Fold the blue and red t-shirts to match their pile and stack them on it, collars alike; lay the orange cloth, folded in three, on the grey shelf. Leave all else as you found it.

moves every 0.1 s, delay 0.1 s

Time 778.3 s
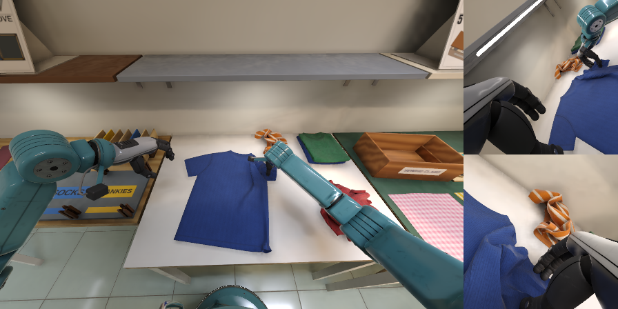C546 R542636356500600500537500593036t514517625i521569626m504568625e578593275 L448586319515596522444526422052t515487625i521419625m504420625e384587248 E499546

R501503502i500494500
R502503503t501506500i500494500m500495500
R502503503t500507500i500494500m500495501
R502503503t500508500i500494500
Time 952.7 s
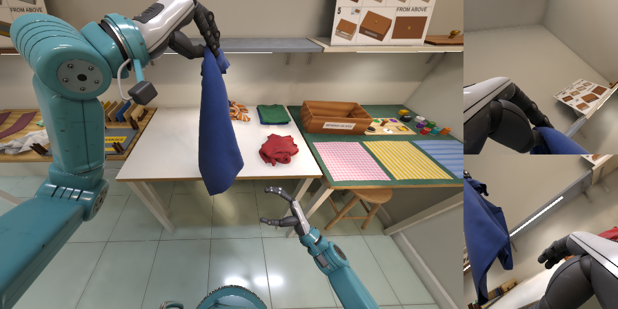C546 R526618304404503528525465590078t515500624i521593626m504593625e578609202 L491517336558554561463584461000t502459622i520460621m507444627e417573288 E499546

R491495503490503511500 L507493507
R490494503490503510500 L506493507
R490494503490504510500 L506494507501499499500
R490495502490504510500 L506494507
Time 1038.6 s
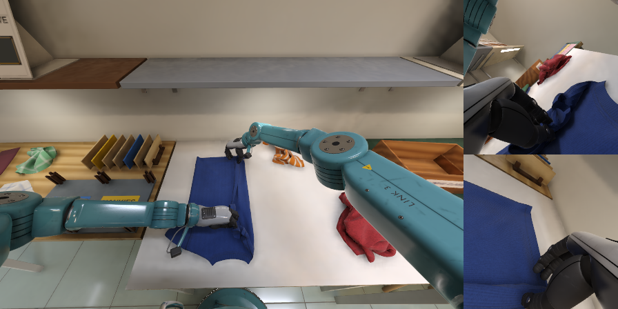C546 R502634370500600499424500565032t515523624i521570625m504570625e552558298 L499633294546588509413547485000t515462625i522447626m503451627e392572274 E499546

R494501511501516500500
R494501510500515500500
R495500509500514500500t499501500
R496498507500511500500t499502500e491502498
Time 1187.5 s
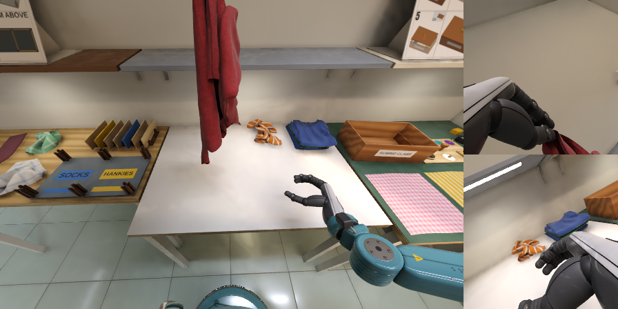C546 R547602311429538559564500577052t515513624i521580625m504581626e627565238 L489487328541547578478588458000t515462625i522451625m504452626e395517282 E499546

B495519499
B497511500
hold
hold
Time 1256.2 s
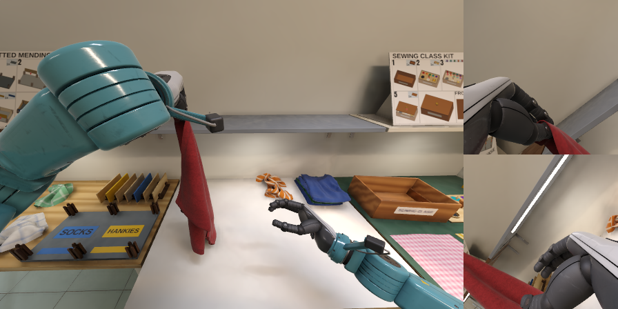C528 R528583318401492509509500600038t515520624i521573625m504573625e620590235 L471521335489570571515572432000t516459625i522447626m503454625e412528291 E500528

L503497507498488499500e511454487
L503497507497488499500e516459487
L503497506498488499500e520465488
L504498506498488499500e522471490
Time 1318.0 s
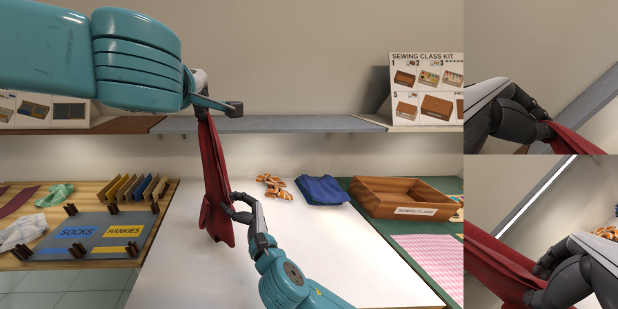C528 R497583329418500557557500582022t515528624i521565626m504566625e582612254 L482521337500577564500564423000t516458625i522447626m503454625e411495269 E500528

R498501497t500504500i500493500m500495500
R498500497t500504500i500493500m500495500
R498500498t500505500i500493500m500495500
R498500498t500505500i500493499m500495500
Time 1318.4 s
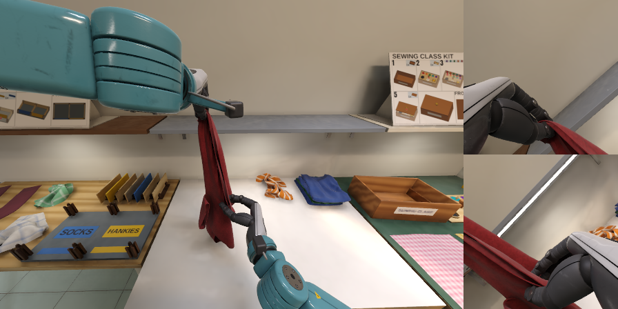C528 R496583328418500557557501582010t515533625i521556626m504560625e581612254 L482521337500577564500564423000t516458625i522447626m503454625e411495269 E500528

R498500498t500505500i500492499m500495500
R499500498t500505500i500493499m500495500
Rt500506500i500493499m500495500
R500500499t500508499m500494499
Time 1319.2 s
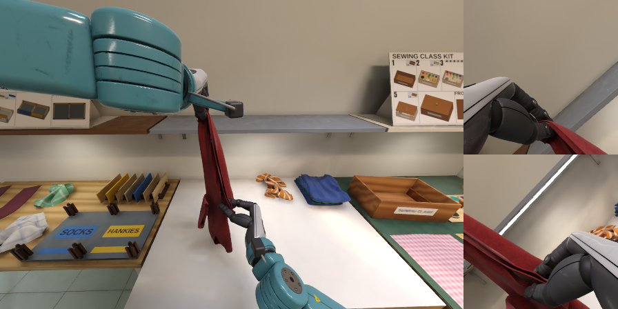C528 R495583327418500557557500582002t515532626i521549625m504550626e580613253 L482521337500577564500564423000t516458625i522447626m503454625e411495269 E500528

Rt502526491i498487494m500495496
Rt504537485i498481490m501492494
Rt504537483i498477489m501490494
hold
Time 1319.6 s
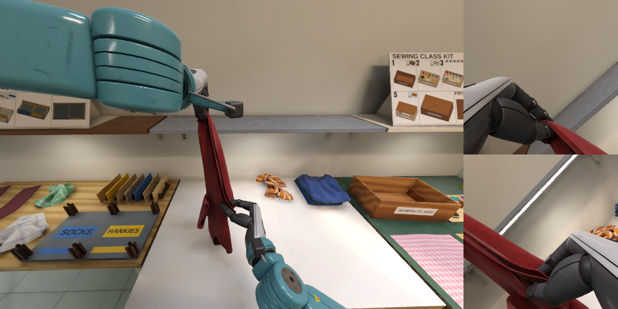C528 R495583327418500557557501582000t515536625i520551626m504552626e580613253 L482521337500577564500564423000t516458625i522447626m503454625e411495269 E500528

hold
hold
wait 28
R504498499e506497502
R509495499
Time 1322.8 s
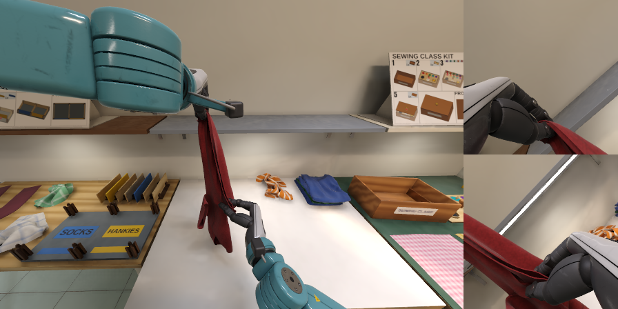C528 R495583327418500557557501582000t515536626i521550625m504552626e581612254 L482521337500577564500564423000t516458625i522447626m503454625e411495269 E500528

R513493498
R516492497
R517491497
R518491497
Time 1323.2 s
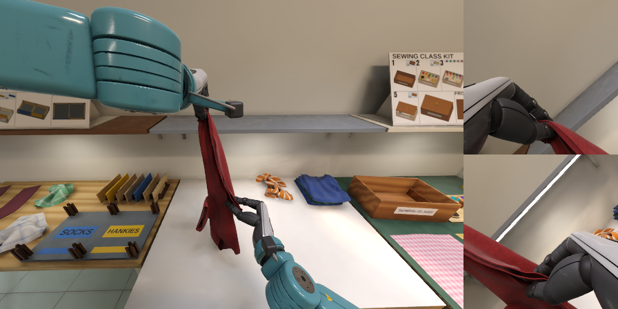C528 R501580326418500557557500582000t515536626i521550625m504552626e587610253 L482521337500577564500564423000t516458625i522447626m503454625e411495269 E500528

R518491497e519491499
R517491497
R514492498501500500500
R509495498
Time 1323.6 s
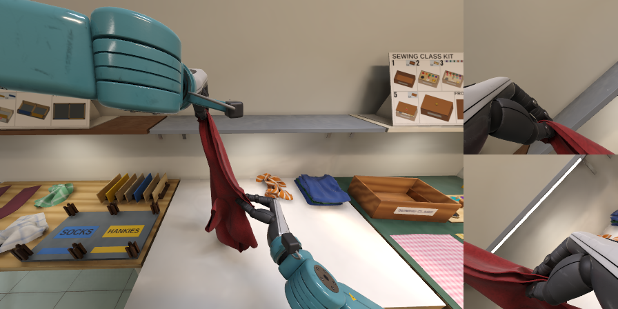C528 R509576325418500557557500582000t515536626i521550625m504552626e594607252 L482521337500577564500564423000t516458625i522447626m503454625e411495269 E500528

R504498499
hold
hold
hold
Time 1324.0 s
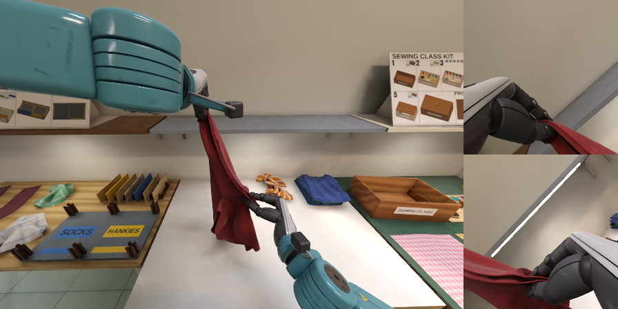C528 R510575325418500557557500582000t515536626i521550625m504552626e595606251 L482521337500577564500564423000t516458625i522447626m503454625e411495269 E500528

hold
hold
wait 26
R496503501
R490506502
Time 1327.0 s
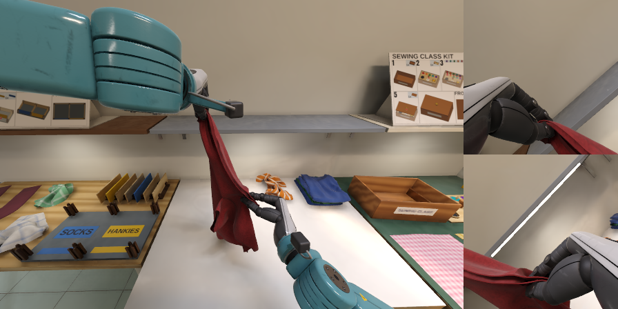C528 R510575325418500557557500582000t515536626i521550625m504552625e595607252 L482521337500577564500564423000t516458625i522447626m503454625e411495269 E500528

R484509502
R481511503e483508504
R479511504e482507504
R480511503e481507503
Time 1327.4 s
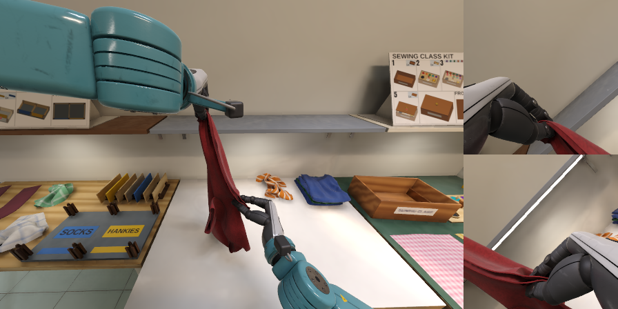C528 R502580326418500557557500582000t515536626i521550625m504552625e587610253 L482521337500577564500564423000t516458625i522447626m503454625e411495269 E500528

R484509502
R489507501
R495503501
hold
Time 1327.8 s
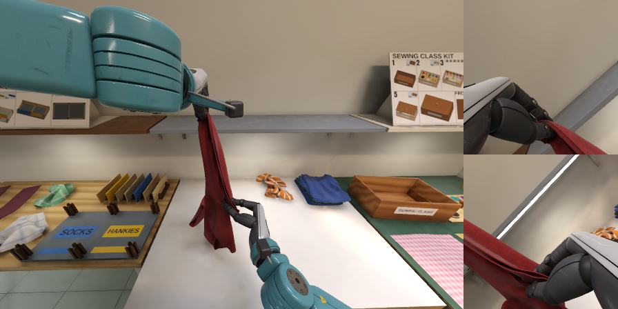C528 R497583327418499557557500582000t515536626i521550625m504552625e583612253 L482521337500577564500564423000t516458625i522447626m503454625e411495269 E500528

R500500500
hold
hold
R500500501t503530487i498484492m501494496
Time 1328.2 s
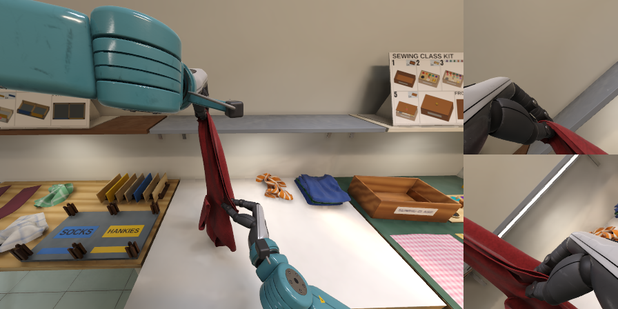C528 R497583327418500557557500582000t515536626i521550625m504552625e582612253 L482521337500577564500564423000t516458625i522447626m503454625e411495269 E500528

R501500502t501510495i500501499m500506499
R502500502t500490499i500517500m500515500
R502500503t499484500i500521500m499519500
R502500503t499482500i499521499m500517500 L500500500500501500500
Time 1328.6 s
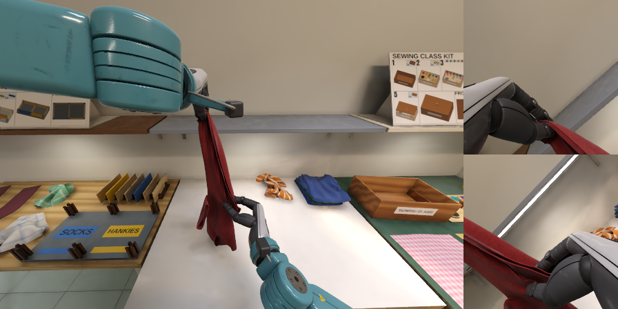C528 R498583328418500557557500582018t515530624i521562626m504564625e583612253 L482521337500577564500564423000t516458625i522447626m503454625e411495269 E500528

R502500503t500490500i500511499m500509500 L500500500500503500500
R502500502t500497500i500503500m500502500 L499500500500506500500e491502496
R502500501 L499500500500508500500
R502500500t500501500 L499499499500511500500
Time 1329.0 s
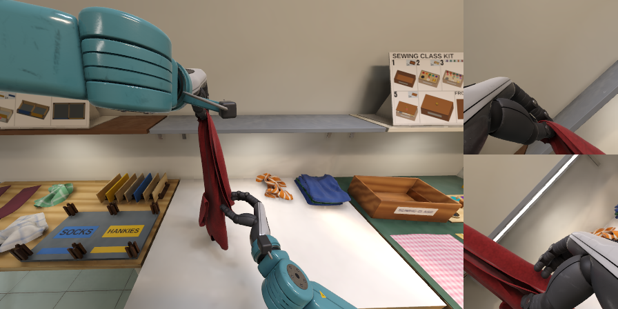C528 R499583329418500557557500582037t515521625i521573625m504572625e584611253 L482521337505577564494564424000t516458625i522447626m503454625e407496268 E500528

R502500500i500499500 L499500499500513500500
R503500499 L498500500499514500500
R503500499 L498500501499516500500
R503500498 L498500501500517500500
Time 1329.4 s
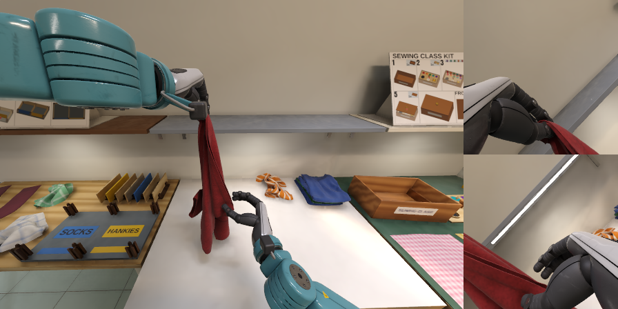C528 R500582329418500557557500582036t515521624i521572625m504572625e585611253 L482521337518577561478564426000t516458625i522447626m503454625e398502267 E500528

R502500498 L498500501500517500500
R503500498 L498500500500516499500e483512494
R503500498 L499500500500514499500
R503500498 L499499501500512500500
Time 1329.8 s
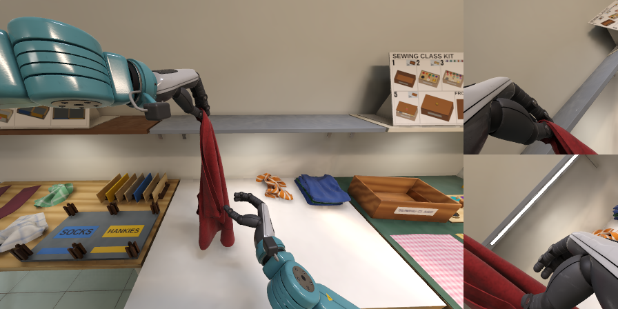C528 R501583328418500557557500582036t515521624i521572625m504572625e586611252 L482521337532577556462564433000t516457625i522447626m503454625e390507265 E500528

R502500499 L499500501500511500500
L499500501500509500500
L499500500500506500500
L500500500
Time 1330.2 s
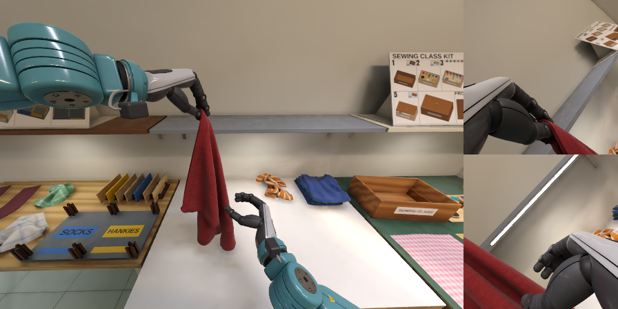C528 R501583327418500557557500582036t515521624i521572625m504572625e586611252 L482521337538577551453564439000t516457625i522447626m503454625e388510264 E500528

L500500500500501499500
hold
hold
hold
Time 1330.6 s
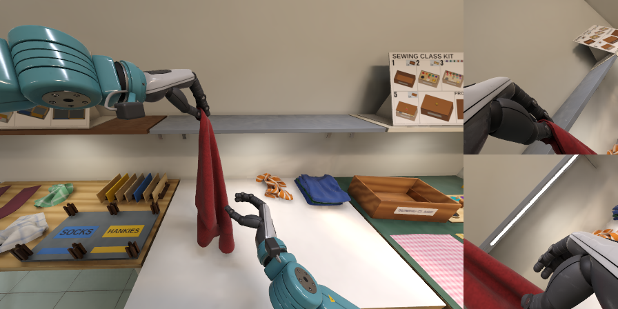C528 R501583327418500557557500582036t515521624i521572625m504572625e586611252 L482521337540577551453564439000t516457625i522447626m503454625e388510264 E500528

hold
hold
hold
hold
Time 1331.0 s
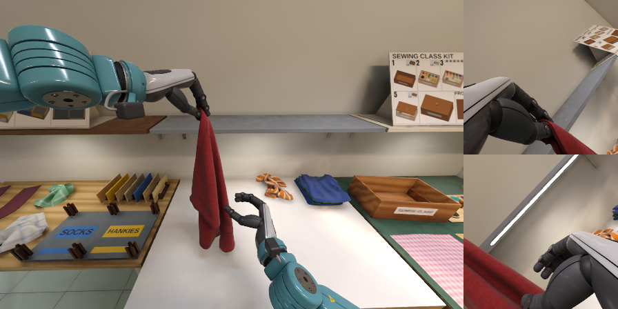C528 R501583327418500557557500582036t515521624i521572625m504572625e586611252 L482521337539577551453564439000t516457625i522447626m503454625e388510264 E500528

hold
hold
hold
hold
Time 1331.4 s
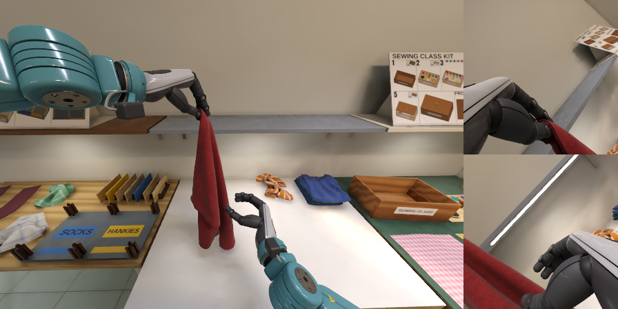C528 R501583327418500557557500582036t515521624i521572625m504572625e586611252 L482521337539577551453564439000t516457625i522447626m503453625e388510264 E500528

hold
hold
hold
hold
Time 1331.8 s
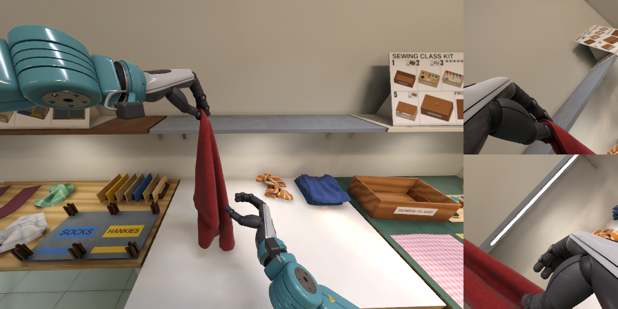C528 R501583327418500557557500582036t515521624i521572625m504572625e586611252 L482521337540577551453564439000t516457625i522447626m503453625e388510264 E500528

hold
hold
hold
hold
hold
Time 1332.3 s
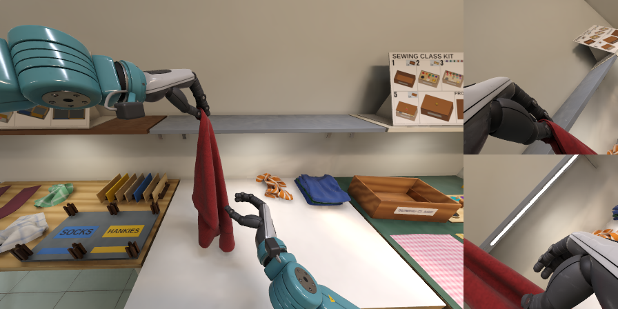C528 R501583327418500557557500582036t515521624i521572625m504572625e586611252 L482521337540577551453564439000t516457625i522447626m503454625e388510264 E500528

hold
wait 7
R501500498500501500500t500497500i500503500m500503500 L500500501500497501500
R501500496500503500500t500492500i500508500m500509500 L501499501500493501500
R500500494500504500500t500487500i500513500m500513500 L502499501500490500500
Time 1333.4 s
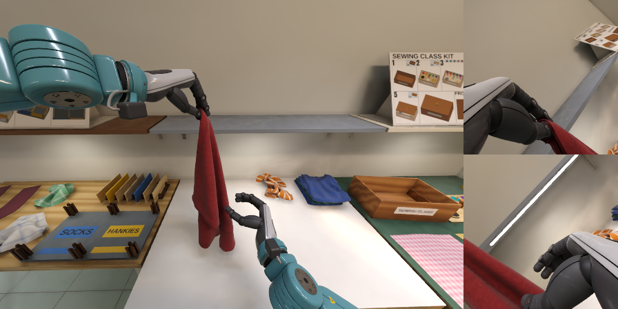C528 R502583327419500559559500581041t515519624i521575625m504575625e586612251 L482521337536577553456564437000t517457625i522447626m503454625e389509265 E500528

R499500492500505500500 L502499501500487500500
R498499492500505500500e490505497 L501499502500486500500e514487503
R498499493500505500500 L502498502500485500500
R499499494500506500500 L502498502500485500500
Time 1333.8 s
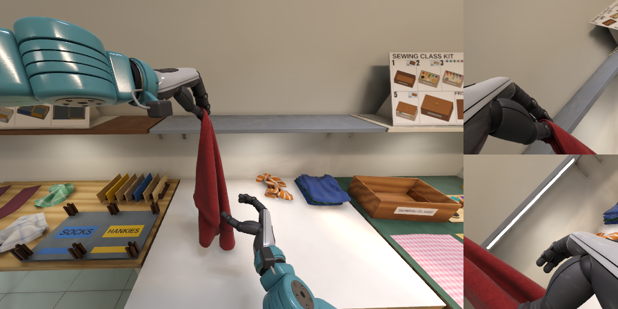C528 R501582324423500564564500577062t515509624i521585625m504585625e582614249 L482521338526577559470564429000t517457625i522447626m503454625e394505266 E500528

R499500494500506500500 L502499502500486500500
R498500494500506500500 L501499502500486500500
R497500494500506500500 L502499502500485501500
R497499495500505500500 L502498503500485501500
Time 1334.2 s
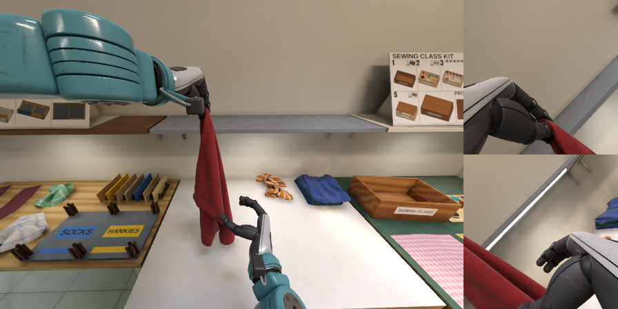C528 R501582321430500571571500570062t515508624i521585625m504585625e575617246 L483520339512577563485564425000t517457625i522447626m503454625e403500268 E500528

R498499495500505500500 L502499503500486500500
R497500496500506500500 L502499503500486500500e525487502
R496500497500506500500 L502499503500485500500
R497499498500506500500 L503498502501485500500
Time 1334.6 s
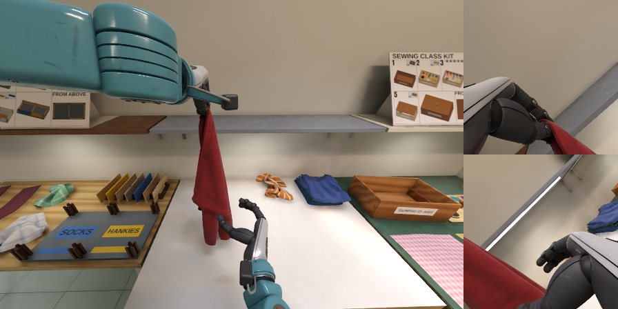C528 R500582320436500577577500564062t515508624i521585625m504585625e569619245 L483520341499577564502564423000t517457625i522447626m504454625e413494270 E500528

R497500498500506500500 L502499503500486501500
R496500498500506500500e486501500 L502499504500486501500
R495500499500506500500 L502499503500486500500
R496499500500506500500 L502499503500485500500
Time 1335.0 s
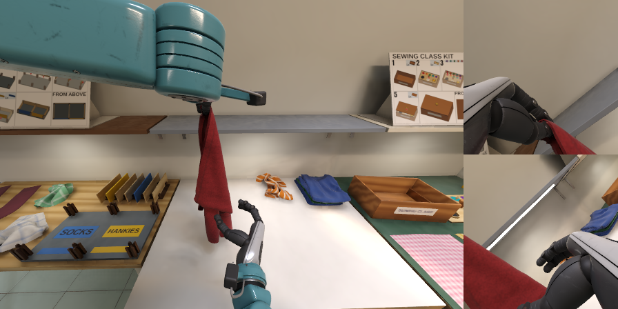C528 R498582319443500582582500557062t515508624i521585625m504585625e563620245 L483519342485577562518564425000t517457625i522447626m504454625e425492272 E500528

R495499500500506500500 L502499503500485500500
R495500500500506500500 L502499504500486500500
R494500500500505500500 L502499504500486500500e528499501
R494500501500505500500 L502499504500486501500
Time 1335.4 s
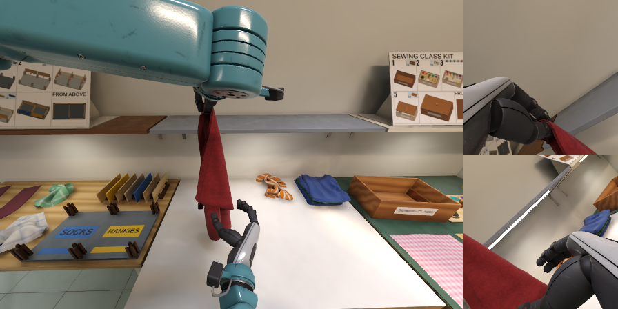C528 R497582320450500587587500550062t515508624i521585625m504585625e556620244 L483519343472577557533564430000t517457625i522447626m504455625e436491273 E500528

R494499502500506500500 L502498503501486501500
R493499502500506501500e485496506 L502499504501486500500
R493499502500505500500e487495510 L501498504500486500500e526510507
R493499503500505500500e488495510 L502498504500485500500e524514510
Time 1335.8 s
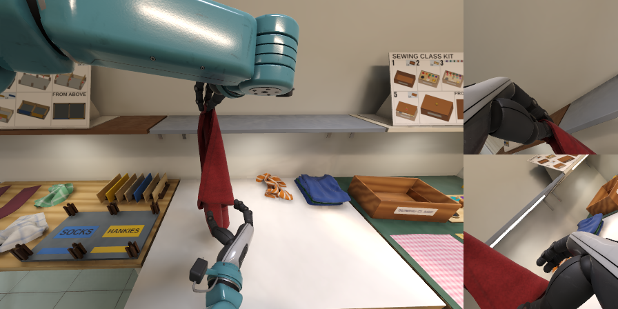C528 R494581321458499591591500542062t515508624i521585625m504585625e550618247 L484518345460577551547564439000t517457625i522447626m504455625e448494275 E500528

R492500503499505500500e487494510 L502499504500485500500e524517511
R492500503500506500500e487493511 L501499504500486500500e525517509
R492500503500506500500e487493510 L501500504500486501500e528513502
R492499504500505500500e487493510 L501500504501486501500e533510496
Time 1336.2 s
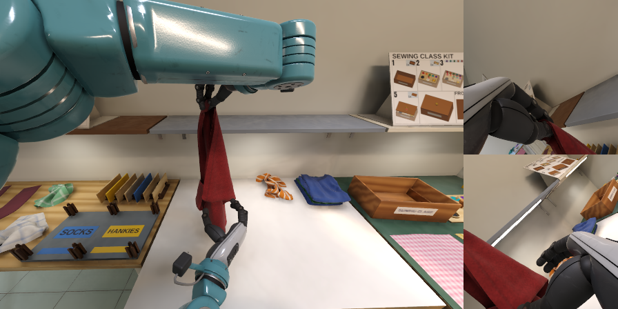C528 R491581322466499594594500534062t515508624i521585625m504585625e544616251 L484518346450577540559564451000t517457625i522447626m504455624e459501278 E500528

R493499505500505500500e488492510 L502499503501486500500e534511494
R494500504499504500500e490493510 L502498503500489500500
R495500503499503500500e494494509 L501499502500493500500e521511497
hold
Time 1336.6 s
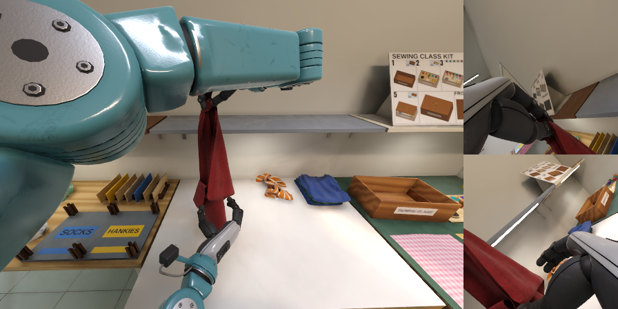C528 R489581324472500596596500528062t515508624i521585625m504585625e540613255 L484518347445577532566564461000t517457625i522447626m504455624e472506276 E500528

R499499500 L500499500501499500500
hold
hold
L500500500
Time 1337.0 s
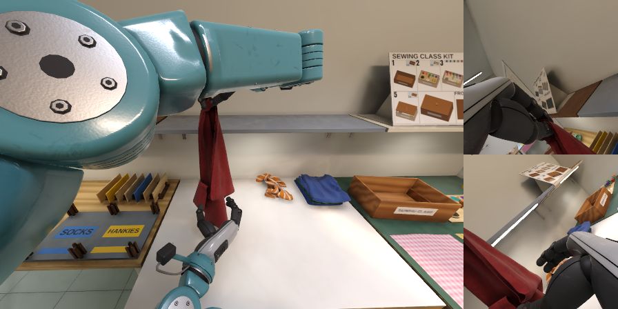C528 R488581324472500596596500528062t515508624i521585625m504585625e539612255 L484518347444577532567564462000t517457625i522447626m504456624e472506276 E500528

hold
hold
hold
hold
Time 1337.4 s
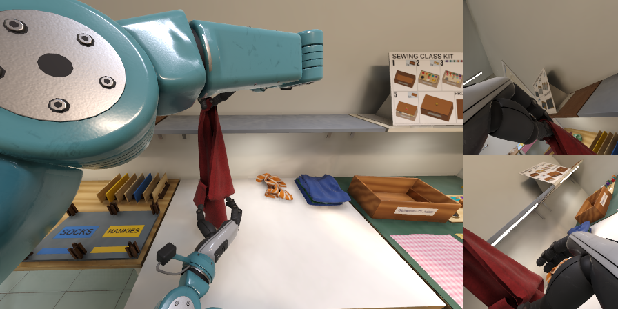C528 R488581324472500596596500528062t515508624i521585625m504585625e539612255 L484517347444577532567564462000t517456625i522447626m504456624e472506276 E500528

hold
hold
hold
hold
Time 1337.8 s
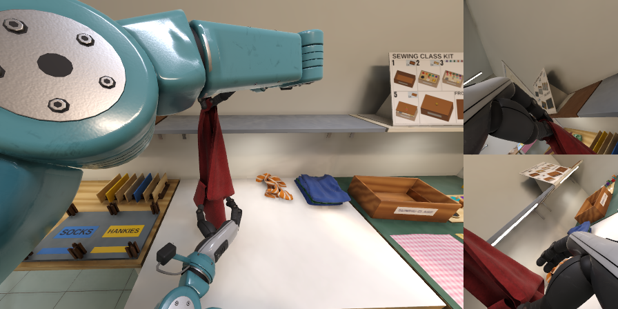C528 R488581324472500596596500528062t515508624i521585625m504585625e539612255 L484517347444577532567564462000t518456625i522447626m504456624e472506276 E500528

hold
hold
hold
hold
hold
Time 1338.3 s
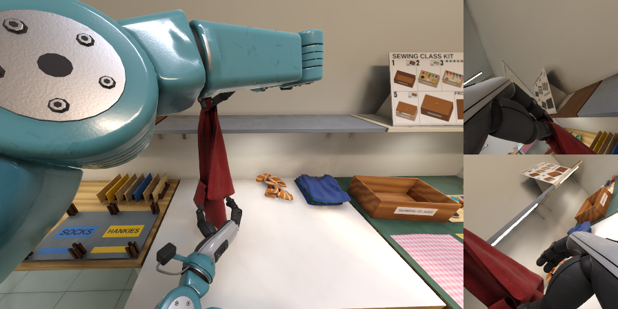C528 R488581324472500596596500528062t515508624i521585625m504585625e539612255 L484517347444577532567564462000t517456625i522446627m504456624e472506276 E500528

hold
hold
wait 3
R500500503t500507500i500495500m500495500
R500501505t500512500i500489500m500489500e503496509
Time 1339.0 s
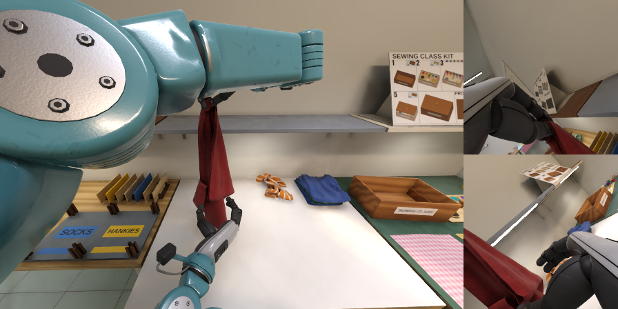C528 R488581324472500596596500528062t515508624i521585625m504585625e539612256 L484517347444577532567564462000t517456625i522446627m504456624e472506276 E500528

R499501508t500512500i500488500m500488500e504494513
R499501511t500504500i500498500m500499500e503494512
R499501511t501514498i500492499m500497499e502494511
R499501511t500502500i500498500m500498500e502493511
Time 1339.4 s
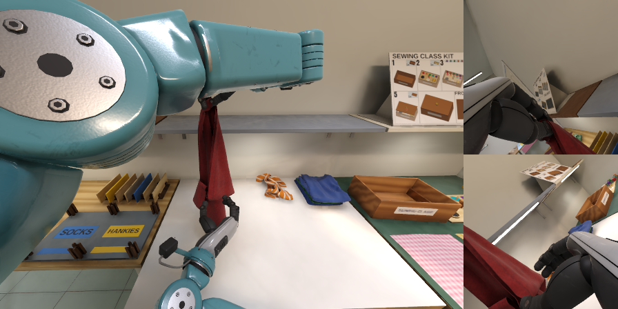C528 R488581328472500596596500528042t515519624i521576626m504576625e541610261 L484517347444577532567564462000t518456625i522446627m504456624e472506275 E500528

R498500511t501506499i500493499m500495500e501493511
R497500511t500495501i500501501m500499501e500493510
R497500511i500501500m500499500e500493510
R496501510e499492510
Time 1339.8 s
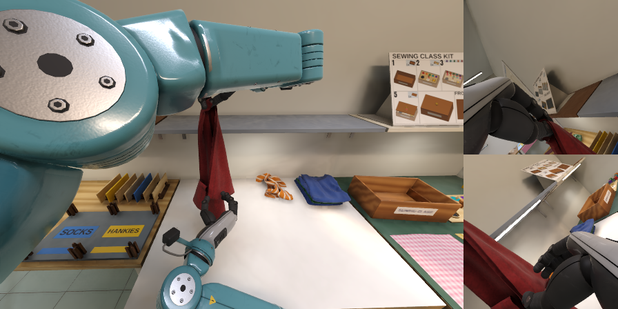C528 R487582333472500596596500528034t516523624i521571625m504573625e541607265 L484517347444577532567564462000t518456625i522446627m504456624e472506275 E500528

R496500510e499492509
R496500510e498492509
R496500508e499493508
R497500505e500494507
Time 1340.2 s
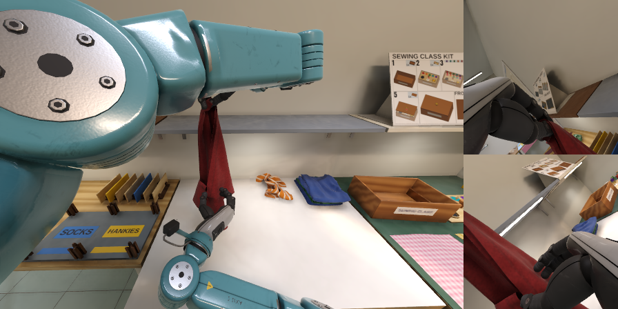C528 R486582337472500596596500528037t515521625i521573625m504573625e540603269 L484518347444577532567564462000t518456625i522446627m504456624e472506276 E500528

hold
hold
R500500500
hold
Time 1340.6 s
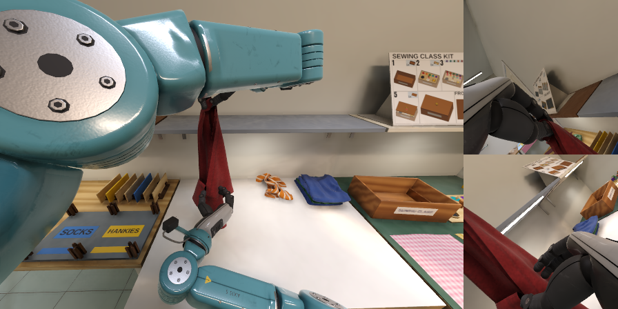C528 R485582338472500596596500528037t515521625i521573625m504573625e540602270 L484518347444577532567564462000t517456625i522446626m504456624e472506276 E500528

hold
hold
hold
hold
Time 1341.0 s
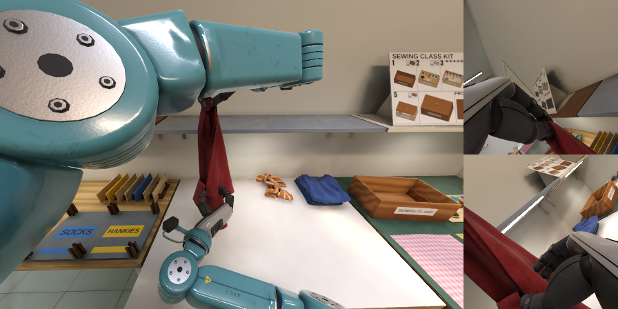C528 R485582338472500596596500528037t515521625i521573625m504573625e540602270 L484518347444577532567564462000t518456625i522446626m504456624e472506276 E500528

hold
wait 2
R501500501t500498500i500502500m500503500
R501500502t500492500i500508500m500508500e503496506
R501500503t500489500i500511500m500511500e504493509
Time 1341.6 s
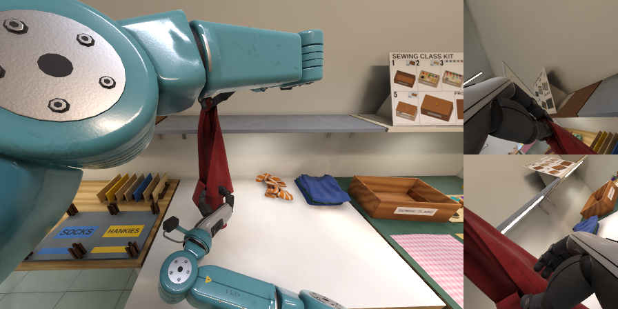C528 R485582338472500596596500528041t515519625i521575625m504575625e541602271 L484517347444577532567564462000t518456625i522447626m504456624e472506276 E500528

R502500504e504494508
R502500503e504495506
R502500503e503495506
R501500503e503494506
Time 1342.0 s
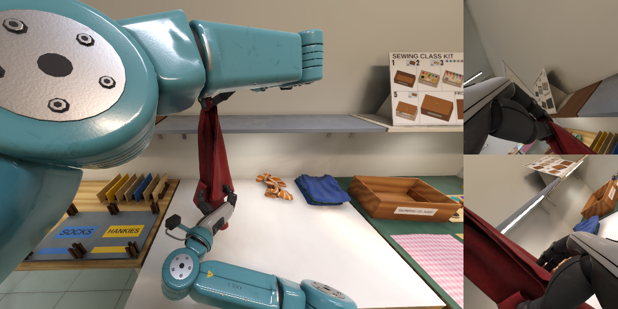C528 R486582340472500596596500528059t515510625i521584625m504584625e542599274 L484517347444577532567564462000t518456625i522447626m504456624e472506276 E500528

R501500503e503495506
hold
hold
hold
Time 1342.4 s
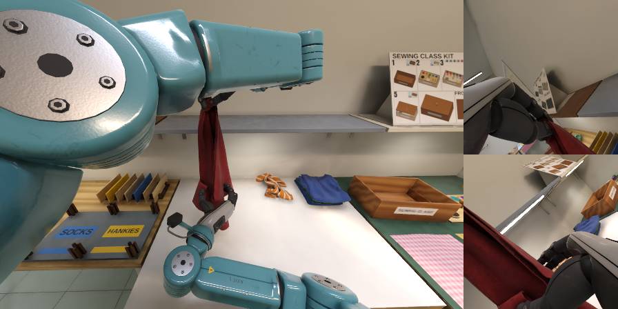C528 R486582341472500596596500528059t515510625i521584625m504584625e543598275 L484517347444577532567564462000t518456625i522447626m504456624e472506275 E500528

hold
hold
hold
hold
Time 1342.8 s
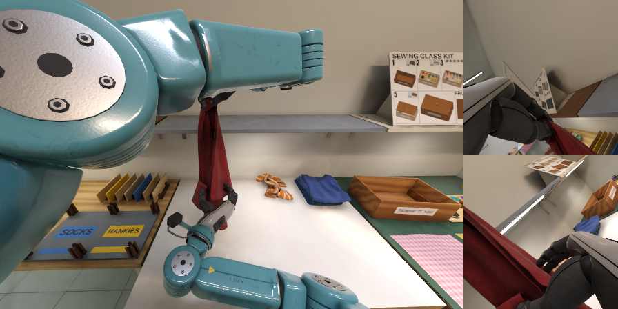C528 R486582341472500596596500528059t515510625i521584625m504584625e543598275 L484517347444577532567564462000t518456625i522447626m504456624e472506275 E500528

hold
hold
hold
hold
